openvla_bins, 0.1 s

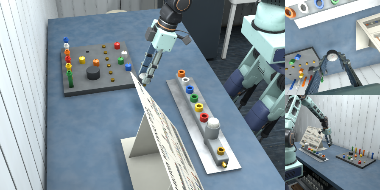R 11 -73 1205, -35 78 52, 21 61 -77, 42. Base. Camera 834, -1 -78 -62

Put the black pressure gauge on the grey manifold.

142 138 113 128 128 128 69 128 128 128
